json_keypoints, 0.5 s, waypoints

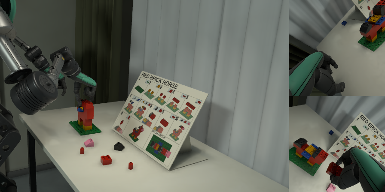R 385 -56 157, 0 1 -100, 99 11 0, 14, tips 15 27 124, 15 67 125, 6 45 63, -10 42 56, -22 42 51. L 351 274 107, 0 0 -100, -98 19 0, 28, tips 15 -17 124, 15 -77 125, 7 -44 74, -10 -40 66, -21 -39 60. Camera -11 -1219 537, 48 83 -27, 87 -49 6
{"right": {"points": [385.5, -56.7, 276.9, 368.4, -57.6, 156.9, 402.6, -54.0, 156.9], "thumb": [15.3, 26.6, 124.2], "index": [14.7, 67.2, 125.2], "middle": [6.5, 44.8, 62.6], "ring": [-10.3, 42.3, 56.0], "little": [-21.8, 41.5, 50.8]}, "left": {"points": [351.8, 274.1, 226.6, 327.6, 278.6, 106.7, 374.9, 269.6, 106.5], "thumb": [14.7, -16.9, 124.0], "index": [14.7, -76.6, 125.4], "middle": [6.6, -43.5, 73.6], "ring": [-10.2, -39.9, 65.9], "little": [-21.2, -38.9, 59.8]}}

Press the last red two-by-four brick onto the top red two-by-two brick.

{"right": {"points": [407.6, 17.2, 288.4, 397.2, 17.7, 168.4, 417.6, 18.1, 168.3], "thumb": [16.3, 47.6, 117.2], "index": [18.6, 46.1, 118.4], "middle": [6.5, 44.9, 62.6], "ring": [-10.3, 43.3, 56.0], "little": [-21.0, 40.8, 51.1]}, "left": {"points": [351.7, 274.2, 226.7, 327.6, 278.6, 106.8, 374.8, 269.6, 106.6], "thumb": [14.7, -17.0, 124.0], "index": [14.7, -77.3, 125.4], "middle": [6.6, -43.5, 73.7], "ring": [-10.3, -40.4, 65.9], "little": [-21.8, -39.6, 59.3]}}
